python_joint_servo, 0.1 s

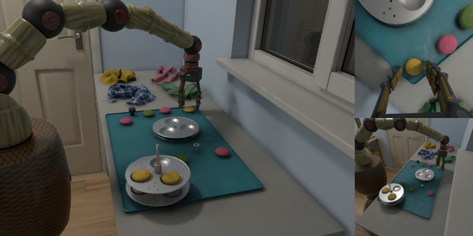R joints -14 49 31 36 0 63 -23, 801 188 45, 0 0 -100, -59 81 0, 66. Torso joints 184. Base. Camera 94 -964 617, 44 79 -43, 88 -48 3
arm.servo_j([-0.238, 0.863, 0.537, 0.636, 0.001, 1.099, -0.396])
arm.gripper.move(0.066)
torso.move(0.184)
base.move(0.000, 0.000, 0.000)

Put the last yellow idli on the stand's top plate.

arm.servo_j([-0.238, 0.873, 0.541, 0.636, 0.000, 1.086, -0.396])
arm.gripper.move(0.046)
